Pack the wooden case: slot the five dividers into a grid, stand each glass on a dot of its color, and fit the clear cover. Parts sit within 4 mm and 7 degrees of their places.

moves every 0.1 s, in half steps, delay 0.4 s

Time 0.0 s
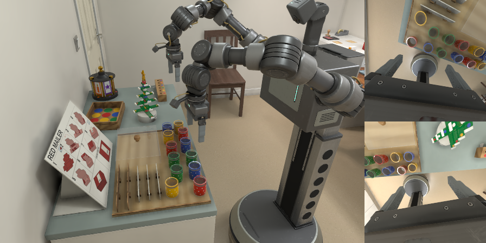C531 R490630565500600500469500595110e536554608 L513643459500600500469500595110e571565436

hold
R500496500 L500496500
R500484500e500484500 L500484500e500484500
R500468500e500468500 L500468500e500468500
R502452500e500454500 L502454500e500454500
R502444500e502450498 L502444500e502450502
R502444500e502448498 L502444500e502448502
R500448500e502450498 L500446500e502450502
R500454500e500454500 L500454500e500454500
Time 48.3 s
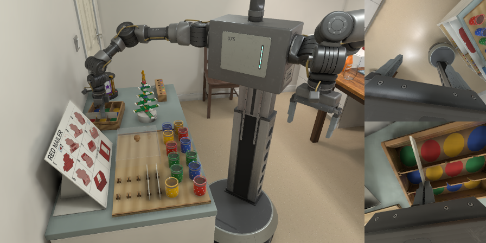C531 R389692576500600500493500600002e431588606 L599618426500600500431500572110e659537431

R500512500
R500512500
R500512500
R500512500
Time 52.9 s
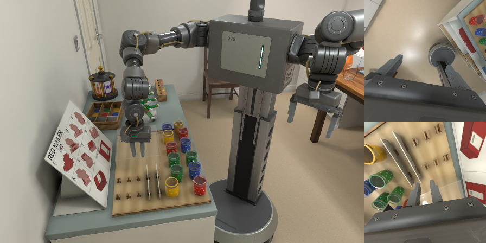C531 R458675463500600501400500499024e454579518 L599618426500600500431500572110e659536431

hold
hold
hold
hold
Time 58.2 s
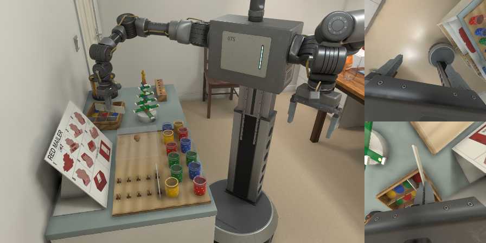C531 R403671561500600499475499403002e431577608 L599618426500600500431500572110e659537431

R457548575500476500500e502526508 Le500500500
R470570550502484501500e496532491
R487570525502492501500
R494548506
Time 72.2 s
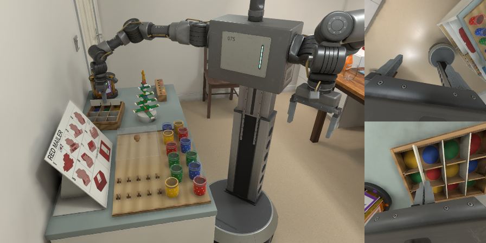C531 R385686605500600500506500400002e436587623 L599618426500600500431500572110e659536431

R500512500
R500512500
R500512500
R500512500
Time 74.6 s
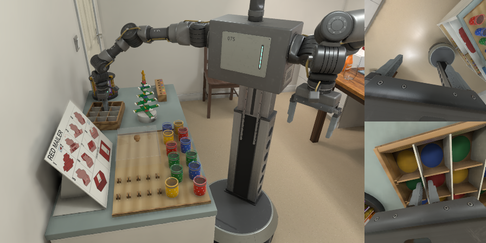C531 R385698605500600500507500400016e434591617 L598618426500600500431500572110e659536431

hold
hold
hold
R500484500
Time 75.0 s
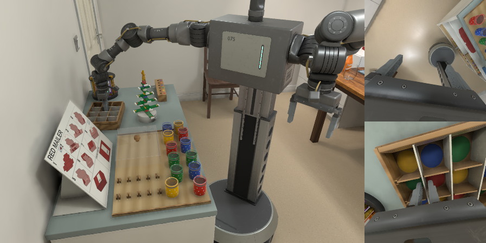C531 R385698605500600500507500400016e434591617 L599618426500600500431500572110e659536431

R500468500
R500444500
R505426498
R517410482
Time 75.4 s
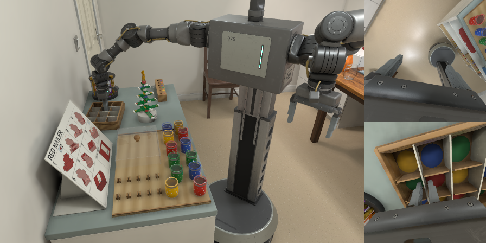C531 R385698605500600500507500400016e434591617 L599618426500600500431500572110e659536431

R532414463498500499540
R550436434500500500540
R566468417500502500540
R572490405501500498537
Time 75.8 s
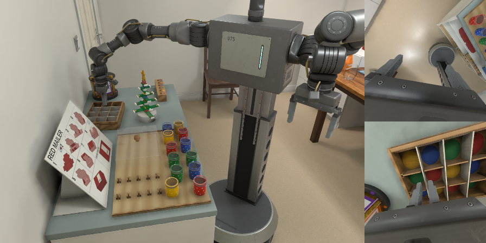C531 R385686605500600500506500400016e436587622 L598618426500600500431500572110e659536431

R576500403
R577502401
R581500403
R581498405498502499500
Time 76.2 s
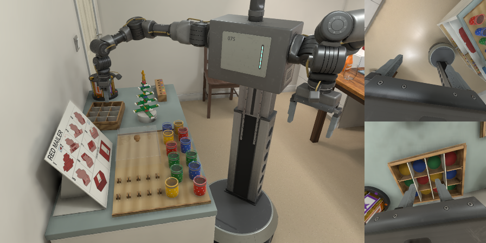C531 R396675592499600500506500400057e439585628 L599618426500600500431500572110e659536431

R583500406
R584500409
R585500412
R587500415e475496425
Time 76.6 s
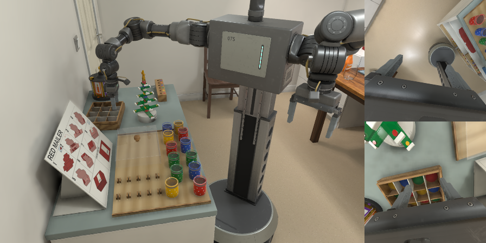C531 R411675573500600500506500400073e437584624 L599618426500600500431500572110e659536431

R589500416e475492416
R592500416
R592500418500500500500
R592498418
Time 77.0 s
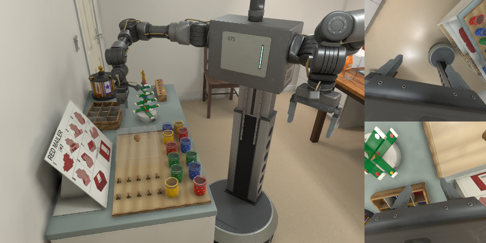C531 R427675555500600500505500400073e432584613 L599618426500600500431500572110e659536431

R592500418e495486376 Le502500501
R592500420e502482371
R592498420e513486368
R594500419e521498370
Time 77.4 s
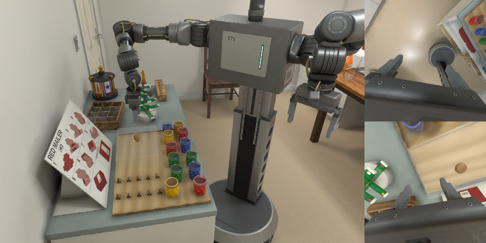C531 R445675539500600500505500400073e428584594 L599618426500600500431500572110e659536431

R594502419e531500369
R592500420e542482368
R592498420e552480371
R591498422e563488377
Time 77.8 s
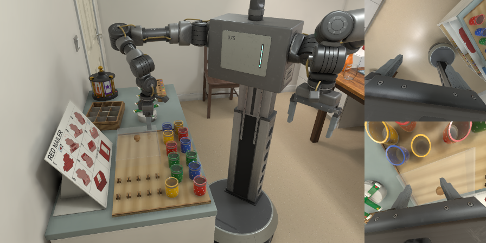C531 R464675523500600500505500400073e429581569 L599618426500600500431500572110e659536431

R593498421
R592500420
R591502422
R587508424
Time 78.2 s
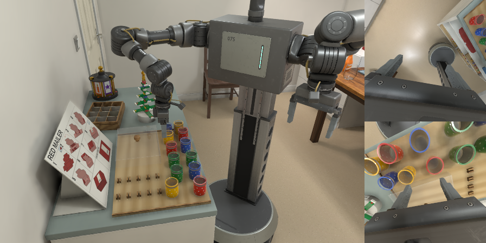C531 R482675507500600500505500400073e437579542 L599618426500600500431500572110e659536431

R578518433
R552526455
R528528479
R506518494497502501500
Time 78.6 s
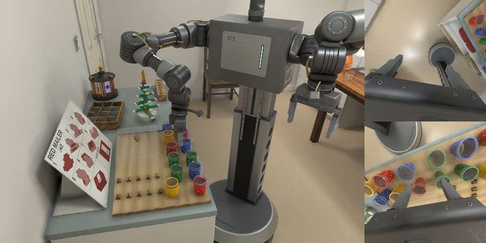C531 R500675491500600501505501400073e451580521 L599618426500600500431500572110e659536431

hold
hold
R502500501
hold
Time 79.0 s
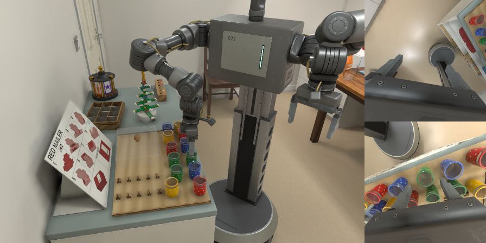C531 R510680483500600501505501400073e462585510 L599618426500600500431500572110e659536431

R503506499
R503514499501498498500
R502528501
R500540500e506526497
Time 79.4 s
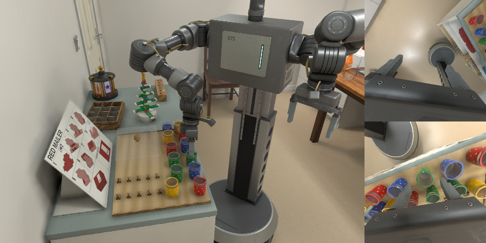C531 R510680483500600500504500400073e462586510 L599618426500600500431500572110e659536431

R500544500500500500490e510524494
R500536500e506520497
R500520500499500502470e503514499
R502510501
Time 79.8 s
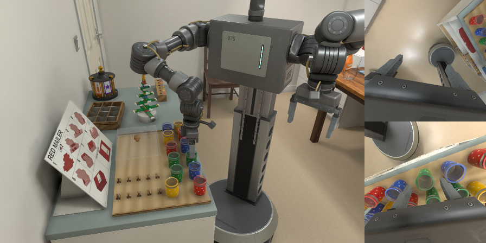C531 R510684483500600500505500400073e463588510 L599618426500600500431500572110e659536431

R502504501500500500500
R500502500
hold
hold
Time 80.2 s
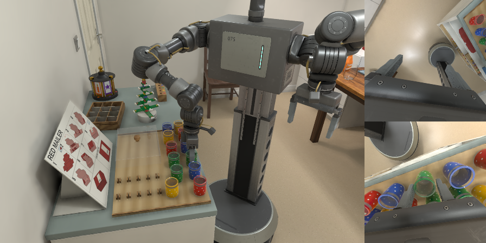C531 R510690483500600500505500400049e464592509 L599618426500600500431500572110e659536431

R500488500
R500472500
R500448500
R499428502
R498406504e490422506
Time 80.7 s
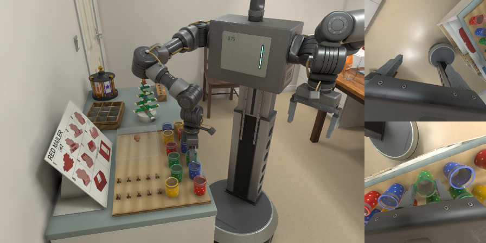C531 R510690483500600500505500400049e464592509 L599618426500600500431500572110e659536431

R491396509e492396511
R468410530e469404536
R442438555e447434560
R421466573e429464580
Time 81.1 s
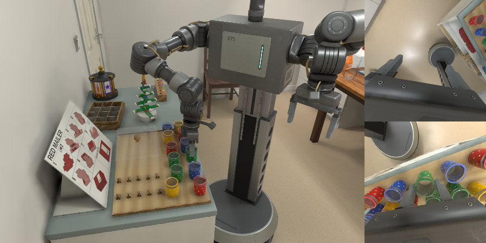C531 R510682483500600500505500400049e463586510 L599618426500600500431500572110e659536431

R413486580
R411500584
R412500582
R414500578
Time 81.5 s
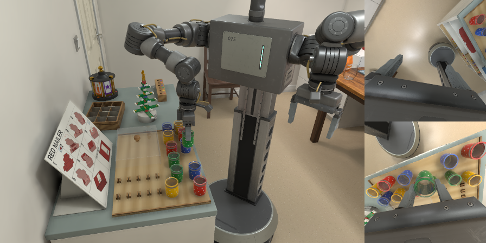C531 R505665488500600500505500400049e457569516 L599618426500600500431500572110e659536431

R413500580
R415500581e450500621
R415500581e460500624
R413498580e468502629
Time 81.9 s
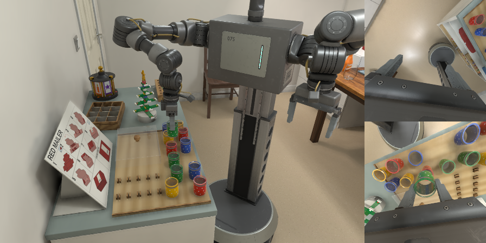C531 R487663504500600500505500400049e442567535 L598618426500600500431500572110e659536431

R413500580e475510632
R415498581e486512629
R415500581e494514631
R413500580e504516623
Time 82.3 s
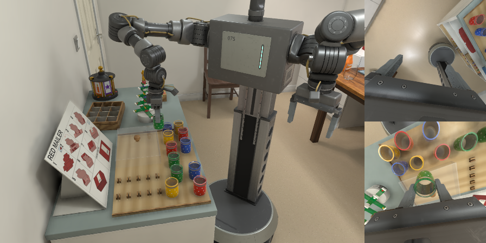C531 R470663520500600500505500400049e432568559 L599618426500600500431500572110e659536431

R413500580
R414496578
R415500581502498501500
R415498581
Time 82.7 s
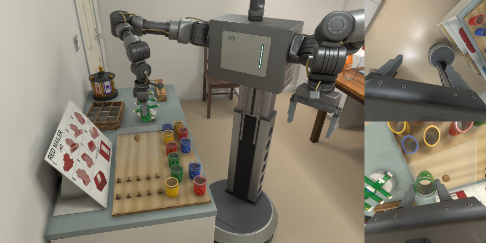C531 R453663536500600500505500400049e429570586 L599618426500600500431500572110e659536431

R413500580
R411498579
R411498579
R414498578
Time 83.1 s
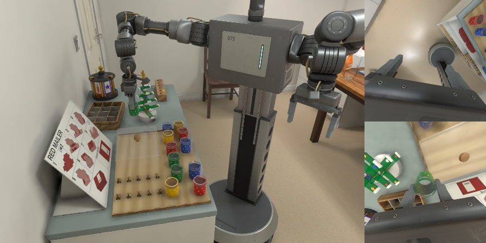C531 R436663551500600500506500400049e431575608 L599618426500600500431500572110e659536431

R414504578
R420516570
R433530559
R457536538
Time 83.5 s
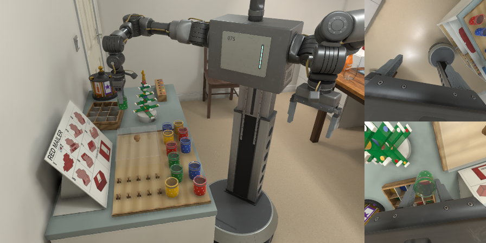C531 R419663567501600500506500400049e436580622 L599618426500600500431500572110e659536431

R478532515
R493518501
R499506497
hold
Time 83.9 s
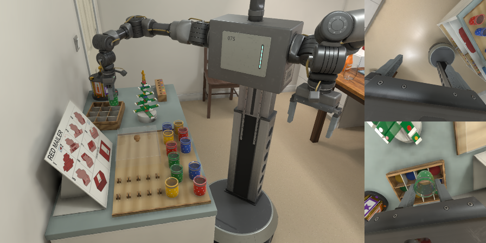C531 R403666582501600500506500400049e439582627 L599618426500600500431500572110e659536431

hold
hold
R500510500
R500520500
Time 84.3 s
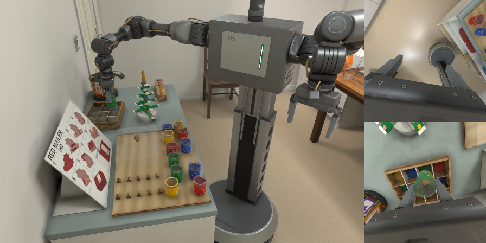C531 R401671584500600500506500400049e438583627 L598618426500600500431500572110e659536431

R502536501
R502546501
R500554500
R500554500
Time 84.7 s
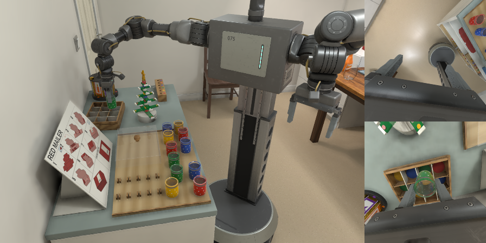C531 R401672584500600500506500400049e438583627 L599618426500600500431500572110e659536431

R500550500
R501542498
R500532500
R500522500497500501510
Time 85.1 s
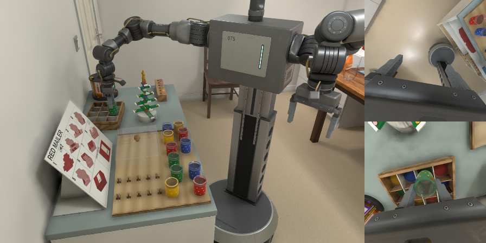C531 R401681584500600501506501400049e437584624 L599618426500600500431500572110e659536431

R500512500498500499509
R502504501500500500500
hold
hold
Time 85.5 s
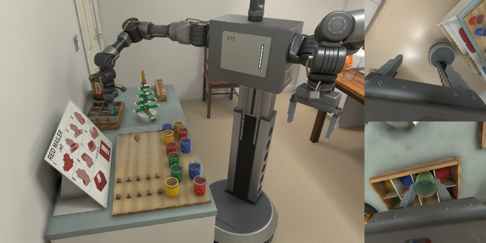C531 R401689584500600501506501400049e436586621 L599618426500600500431500572110e659536431

hold
R500486500
R501468498
R508440490500502500500
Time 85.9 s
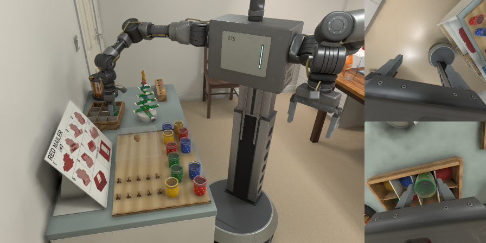C531 R401690584500600500506500400058e435586621 L599618426500600500431500572110e659536431

R520422477500506500514
R541432450499514497500
R564458425500520496500
R575484409500524496500
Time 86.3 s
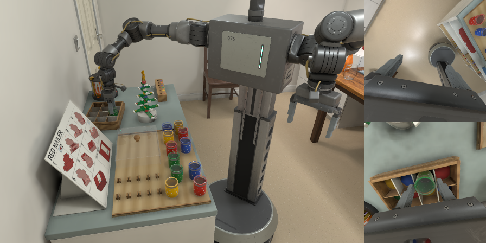C531 R401687584500600500506500400058e436586622 L598618426500600500431500572110e659536431

R578496403500524496500
R578500404500524496500
R580500404498526495500
R580500404498526495500
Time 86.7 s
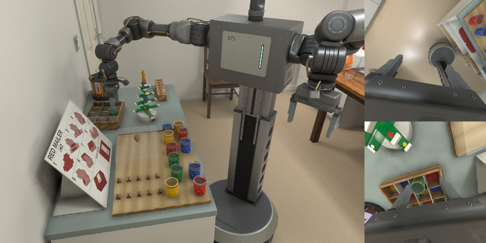C531 R410675573501600500496500400072e436583623 L599618426500600500431500572110e659536431

R581500405498526495500e481494419
R580500404498524495500e483494411
R580500404498526495500e484494409
R578498403497526496500
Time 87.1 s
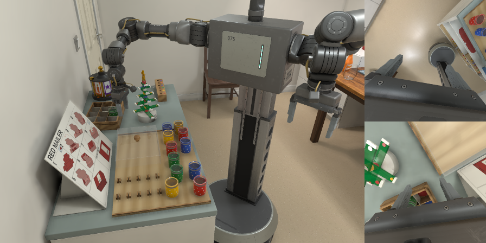C531 R425675554504600499479500402072e432582612 L599618426500600500431500572110e659536431

R579498406497526496500
R578500408497524496500
R577500405497526496500
R577500405497526496500e510504394
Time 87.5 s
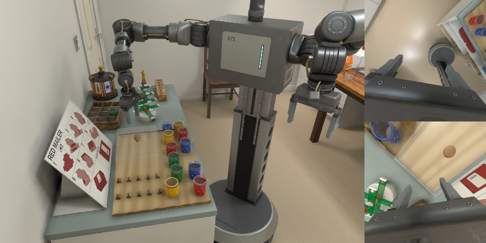C531 R441675535506600497462500407072e428582594 L599618426500600500431500572110e659536431

R579498402496526495500e517502393
R578498403496524495500e522504393
R578498403497526496500e530508391
R579500406497526496500e537512395
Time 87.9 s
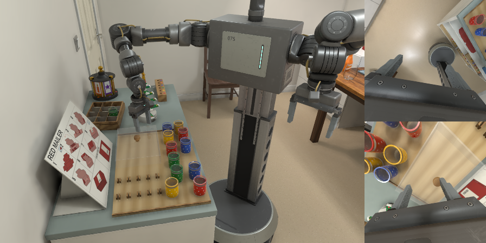C531 R456675517508600495447500415072e428583574 L599618426500600500431500572110e659536431

R578500404497526496500e543510400
R578500404495524497500e547508405
R577500405495524497500
R578500408496524498500
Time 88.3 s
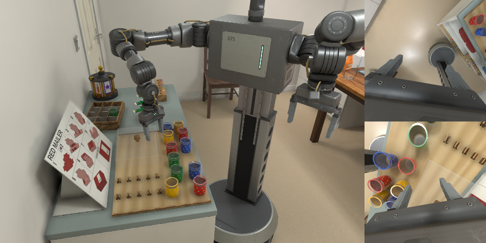C531 R472675498509599492433500426072e433584553 L599618426500600500431500572110e659536431

R577498405496526498500
R577498405496526498500
R577500405495524497500
R577500405495524497500e581508423
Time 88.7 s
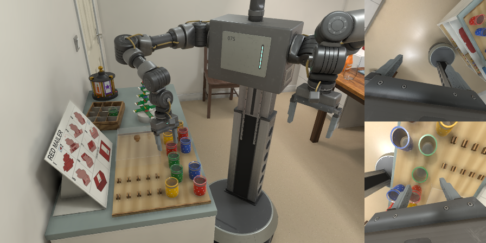C531 R487675479509599488421500438072e442586533 L599618426500600500431500572110e659536431

R574500406496524500500e589504425
R569506412496524500500e589508433
R564516421496522500500e585518444
R543526446496514498500e560524465
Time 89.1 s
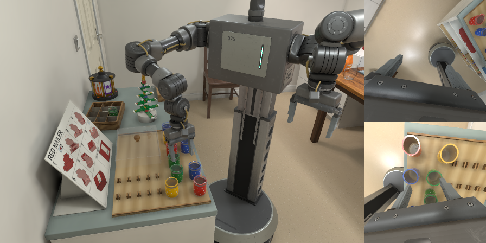C531 R503675460509598484412500453072e456589516 L599618426500600500431500572110e659536431

R522528473498508499500e535522482
R504520493
R498508499497500501500
hold
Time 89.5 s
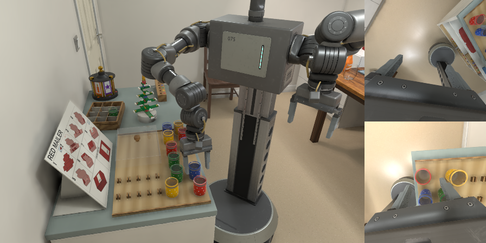C531 R516677443506598481405500467072e474590502 L599618426500600500431500572110e659536431

hold
hold
R501508503
R498520504
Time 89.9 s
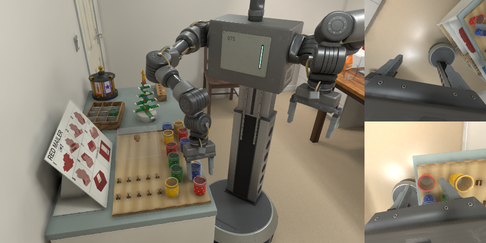C531 R518680441506598480405500469072e478593500 L598618426500600500431500572110e659536431

R498536504
R499544502501500498490
R500540500
R500530500500500500471
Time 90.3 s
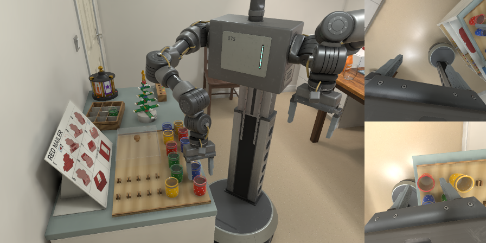C531 R518681441506598480405500469072e478594500 L599618426500600500431500572110e659536431

R500516500
R501508503
hold
R499508502502500501494
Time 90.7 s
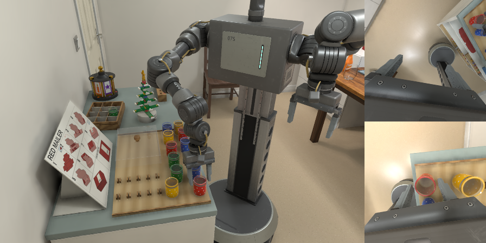C531 R518689441507598481405501469055e479599500 L599618426500600500431500572110e659536431

hold
hold
R499494502
R499478502
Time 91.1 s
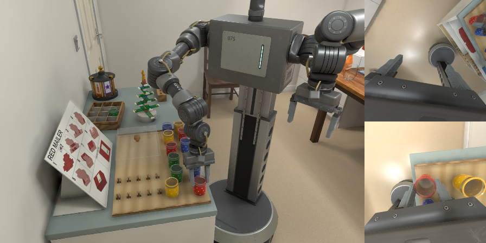C531 R518689441507598480405500469049e479600501 L599618426500600500431500572110e659536431

R500448500
R500424500e487446500
R498400504e484430500
R492392511500502500500e478424506
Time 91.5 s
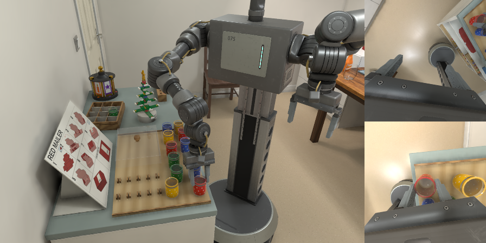C531 R518689441506598480405500469049e479600501 L599618426500600500431500572110e659536431

R467406532500504500500
R440436556501508498500e427446547
R419472577501510498500e416462561
R411488584501512498500e410474574
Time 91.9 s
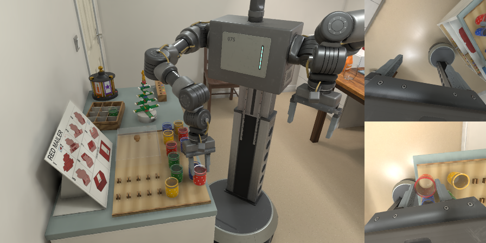C531 R517673442506598480405500469049e477591500 L599618426500600500431500572110e659537431

R409498587500512500500e413490580
R413498585500512500500
R413502585502512501500
R413500585502512501500
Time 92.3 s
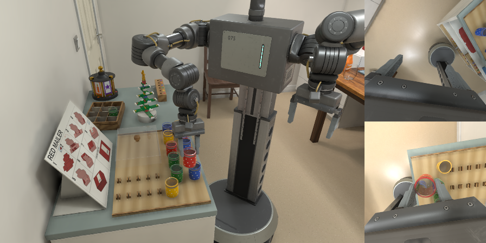C531 R505662453505598480403500475049e465579508 L599618426500600500431500572110e659536431

R413500585500512500500
R413500585500512500500e439496603
R413500585501512498500e446494607
R413500585500512500500
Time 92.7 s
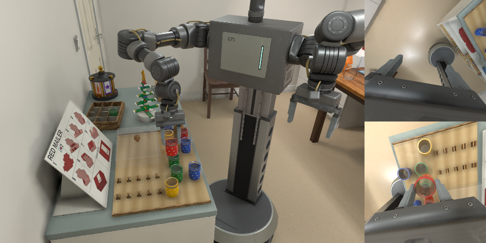C531 R488662470503598479401500483049e448578525 L599618426500600500431500572110e659537431

R413502585502512501500
R413498585502512501500
R414498583500512500500
R413500585500512500500
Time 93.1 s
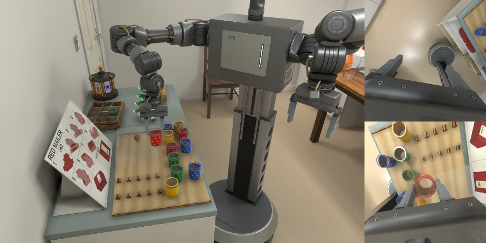C531 R470662486502598479400500491049e436578545 L598618426500600500431500572110e659536431

R413500585500512500500
R412500586500512500500e499496606
R414498583500512500500
R413498585502512501500
